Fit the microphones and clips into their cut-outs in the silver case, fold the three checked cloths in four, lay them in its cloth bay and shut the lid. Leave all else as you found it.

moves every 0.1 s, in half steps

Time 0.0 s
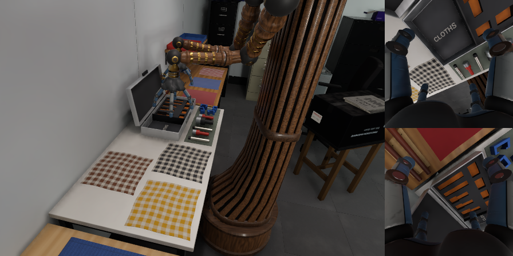C532 R481660667500600500497500400195t500390679i609500679m500609679r391500679e584600678 L481656561500600500503500600195t500610679i610500679m500390679r390500679e584581578

R503498497 L503498497
R504498496t500506500i494500500m500494500r506500500 L503498494
R509498492500502500500t500512500i489500500m500489500r511500500e504492510 L502498490
R516498485500506500500t500511500i489500500m500489500r511500500e508486520 L504498480
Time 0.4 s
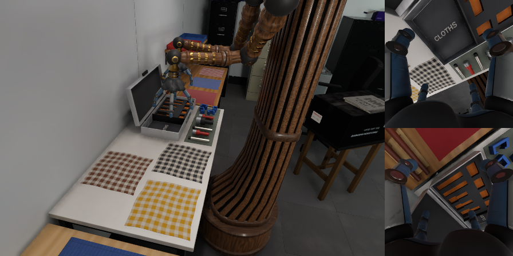C532 R482660666500600500496500400182t500399679i601500679m500601679r399500679e585599678 L481656559500600500503500600195t500610679i610500679m500390679r390500679e584581578

R523500481500508500500t500509500i489500500m500489500r511500500e515482525 L507498472
R531500474500510500500t500506500i489500500m500489500r511500500e520482525 L507498463
R535500470500512500500t500505500i489500500m500489500r511500500e522482523 L509498456
R539502466500514500500t500505500i489500500m500489500r511500500e523482522 L509498454
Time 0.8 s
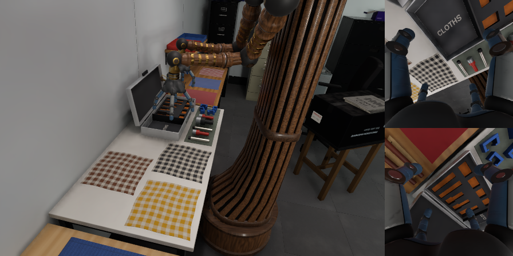C532 R489661661500600501487501401160t500408679i588500679m500588679r412500679e589595683 L482656551500600500503500600195t500610679i610500679m500390679r390500679e584583576

R539502466500514500500t500507500i489500500m500489500r511500500e523480522 L507496452
R541502467499514499500t500508500i489500500m500489500r511500500e519480523 L507498452
R541502467499514499500t500508500i489500500m500489500r511500500e518478525 L507498452
R538502467499512499500t500508500i489500500m500489500r511500500e515478525 L507498455e489502500
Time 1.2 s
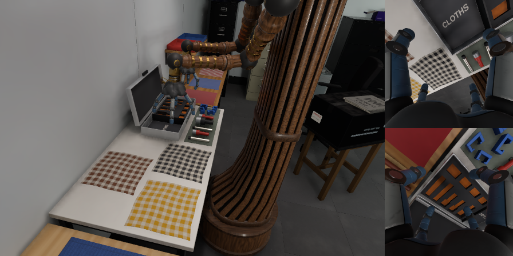C532 R497661654500600501476501403138t500417679i575500679m500575679r425500679e595591688 L484655541500600500503500600195t500610679i610500679m500390679r390500679e583586574

R537502466499512499500t500509500i489500500m500489500r511500500e512476524 L507496452e483484514
R537502466497514500500t500509500i488500500m500488500r512500500e509476524 L507498452e480486513
R537504466499514499500t500509500i495500500m500495500r505500500e508478523 L507498455
R537504463500514500500t500509500i495500500m500495500r505500500e502478520 L509498454
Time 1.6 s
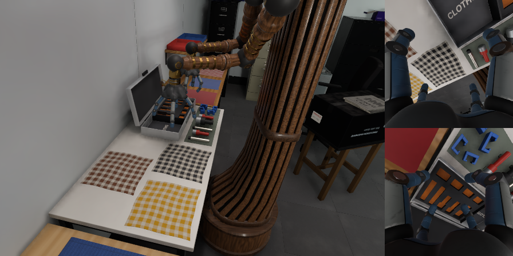C532 R505663646500600500466500406116t500429679i564500679m500564679r436500679e597586693 L485655531500600500503500600195t500610679i610500679m500390679r390500679e580584575

R535504462500514500500t500511500i496500500m500496500r504500500e498478521 L507496452
R534506460499512499500t500501499i497500499m500497499r503500499e494480520 L509496451
R534506460499512499500t500508498i485500497m500485497r515500497e492482518 L507498452
R531506460500514500500t500503500i499500500m500499500r501500500e488482517 L506498454
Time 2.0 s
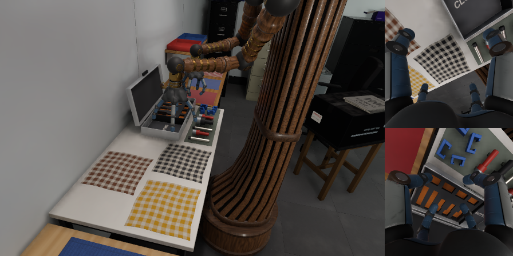C532 R512664638500600501456500410098t500437678i555500678m500555678r445500678e596582697 L486654521500600500503500600195t500610679i610500679m500390679r390500679e577587572

R530508459500514500500t500504501e484486515 L509498454
R530508459499512499500t500502501e481488512 L509496454
R528510460499512499500e478490512 L507498452
R527510458500514500500e474490510 L507498452
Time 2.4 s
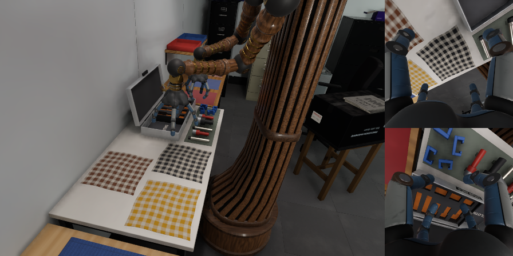C532 R518667629500600501447500415100t500440679i559500679m500559679r441500679e592579700 L487654511500600500503500600195t500610679i610500679m500390679r390500679e574590569

R527510456500514500500e471494507 L507498452
R524510456497514500500e470496503 L507498452
R521512455497514500500e467498500 L509498454
R521512455500512500500e463500499 L509496454
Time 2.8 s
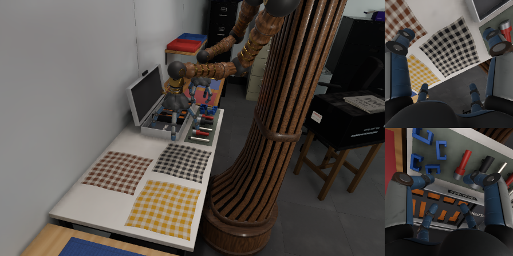C532 R523669620500600500438500422100t500440679i560500679m500560679r440500679e586578701 L489653501500600500503500600195t500610679i610500679m500390679r390500679e571593564

R521512455500512500500e473512489 L507496452
R521514455500514500500e491526478 L507498455
R520514454500514500500e489526477 L507498463
R519512455500512500500e474516484 L507498472
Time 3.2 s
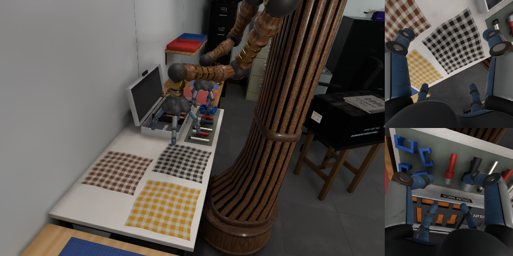C532 R527672611500600500431500428100t500440679i560500679m500560679r440500679e581583697 L490653493500600500503500600195t500610679i610500679m500390679r390500679e568596560

R520514454500512500500e475516482 L505500479
R519514455500514500500 L503500489
R520512457500514500500
R521512455500514500500
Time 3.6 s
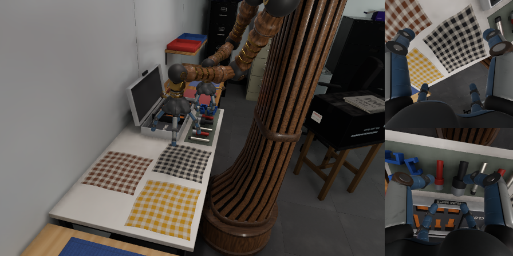C532 R531676600500600500423500436100t500440679i560500679m500560679r440500679e579588692 L490653491500600500503500600195t500610679i610500679m500390679r390500679e567597559

R520514454500514500500e485522475
R518514458500512500500e455506487
R515510464500510500500e441496495
R511506473500508500500e451494497
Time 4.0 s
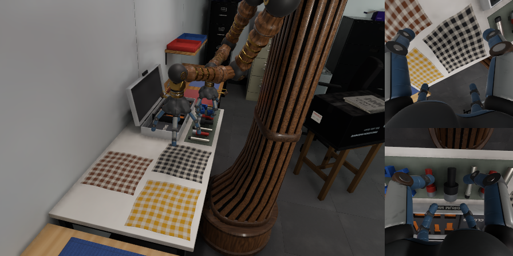C532 R534679592500600501417500444100t500440679i560500679m500560679r440500679e571591688 L490653491500600500503500600195t500610679i610500679m500390679r390500679e567597559

R508504482e468496497
R506502489499502499500e483498499
Re493498501
hold
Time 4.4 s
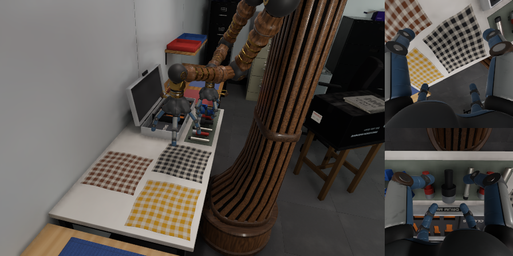C532 R535679591500600500416500445100t500440679i560500679m500560679r440500679e567590687 L490653491500600500503500600195t500610679i610500679m500390679r390500679e567597559

hold
hold
hold
R502498496 L502500496
R503498494 L503500494
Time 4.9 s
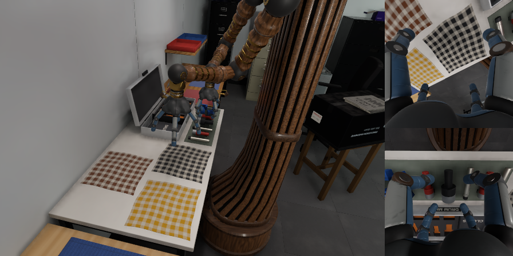C532 R535679590500600500417500445100t500440679i560500679m500560679r440500679e567590687 L490653490500600500503500600195t500610679i610500679m500390679r390500679e567597559

hold
hold
hold
R501502499
R499508501
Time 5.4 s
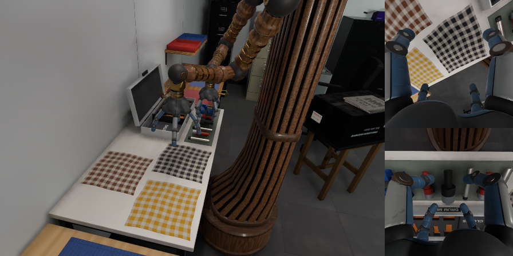C532 R535680590500600500417500445100t500440679i560500679m500560679r440500679e567590687 L490653490500600500503500600195t500610679i610500679m500390679r390500679e567597559

R496516501
R493522501500500503500
R493528501e492500497
R496532501e479496498
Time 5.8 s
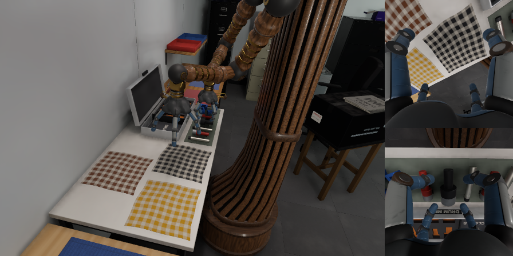C532 R533686591499600500417500445100t500440679i560500679m500560679r440500679e566590686 L490653490500600500503500600195t500610679i610500679m500390679r390500679e567597559

R496536501e456486500
R499534499e428474502
R499524499e441478501
R499512499e473490500
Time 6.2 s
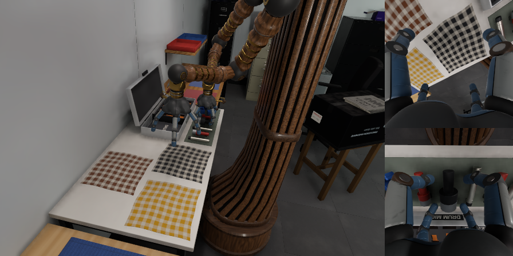C532 R533692591499600500417500445100t500440679i560500679m500560679r440500679e554587686 L490653490500600500503500600195t500610679i610500679m500390679r390500679e567597559

Re493496501
R503498500500502500500
L504498499
hold
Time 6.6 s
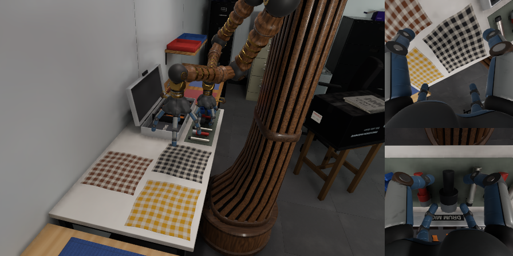C532 R533692591499600500416500446100t500440679i560500679m500560679r440500679e554586686 L490653490500600500503500600195t500610679i610500679m500390679r390500679e567597559

Rt500503500i497500500m500497500r503500500
Rt500505500i495500500m500495500r505500500
Rt500505500i495500500m500495500r505500500
Rt500506500i495500500m500495500r505500500
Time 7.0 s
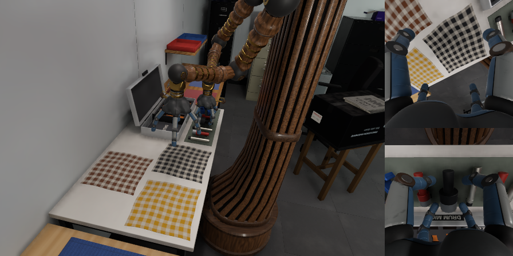C532 R532692591499600500416500446090t500445679i555500679m500555679r445500679e554587686 L490653490500600500503500600195t500610679i610500679m500390679r390500679e567597559

Rt500506500i495500500m500495500r505500500
Rt500506500i495500500m500495500r505500500
Rt500506500i495500500m500495500r505500500
Rt500506500i495500500m500495500r505500500
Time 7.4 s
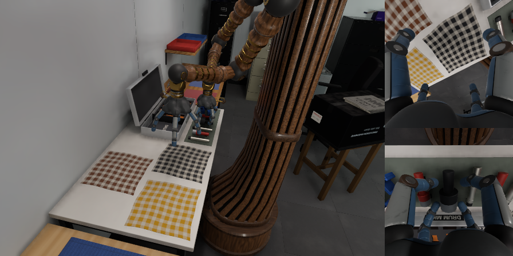C532 R533692591499600500416500446077t500453679i549500679m500549679r451500679e554587686 L490653490500600500503500600195t500610679i610500679m500390679r390500679e567597559

Rt500506500i495500500m500495500r505500500
Rt500506500i495500500m500495500r505500500
Rt500506500i495500500m500495500r501500500
Rt500505500i495500500m500499500
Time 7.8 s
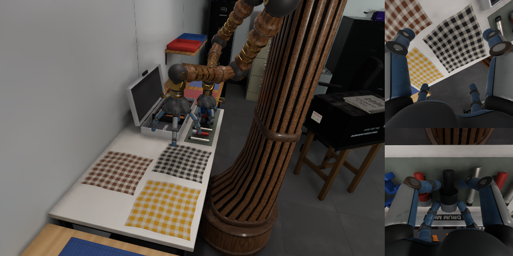C532 R532692591499600500416500446065t500461679i544500679m500545679r453500679e554586686 L490653490500600500503500600195t500610679i610500679m500390679r390500679e567597559

R503500497t500505500i495500500
Rt500505500i495500500
Rt500505500i495500500
Rt500505500i495500500
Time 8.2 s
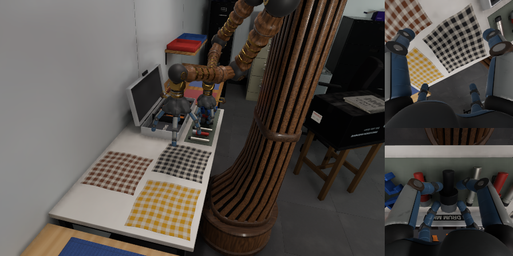C532 R533692591499600500416500446059t500467679i538500679m500546679r453500679e554587686 L490653490500600500503500600195t500610679i610500679m500390679r390500679e567597559

Rt500506500i495500500
Rt500506500i495500500
Rt500506500i494500500
Rt500506500i494500500
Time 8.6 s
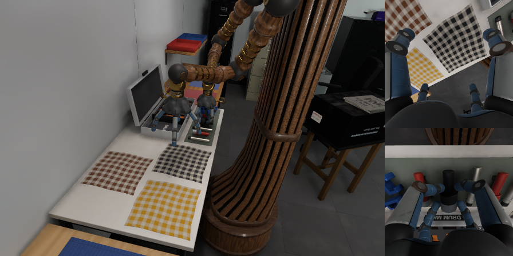C532 R533692591499600500416500446053t500473679i532500679m500546679r453500679e554587686 L490653490500600500503500600195t500610679i610500679m500390679r390500679e567597559

Rt500500499i494500500
Ri494500500
Ri494500500
Ri494500499
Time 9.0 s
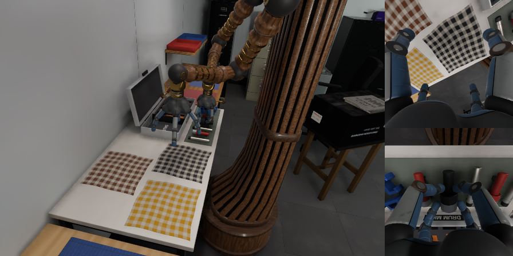C532 R533692591499600500416500446053t500473678i526500680m501546679r453500679e554587686 L490653490500600500503500600195t500610679i610500679m500390679r390500679e567597559

Rt500503499i495500497m499494498r506500498
Rt500509496i487500492m499486495r514500495
Rt500514494i480499489m500478492r522501492
Rt500513493i480498489m499479492r522502492
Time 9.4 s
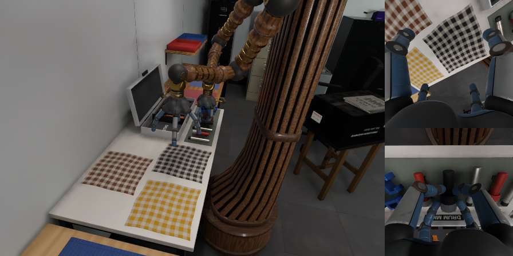C532 R533692591499600500416500446043t500477677i521504677m504540677r459496677e554587686 L490653490500600500503500600195t500610679i610500679m500390679r390500679e567597559

hold
hold
Rt500510495
hold
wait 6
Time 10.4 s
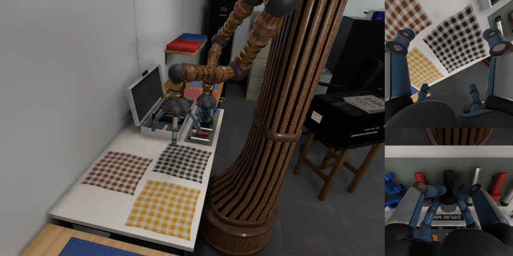C532 R533692591500600500416500446041t500478676i521505677m505539677r461494677e553586686 L490653490500600500503500600195t500610679i610500679m500390679r390500679e567597559

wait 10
R501498499
hold
hold
hold
Rt500506496i486496492m496485494r514504494
Rt500491501i504496499m496497498r502504499
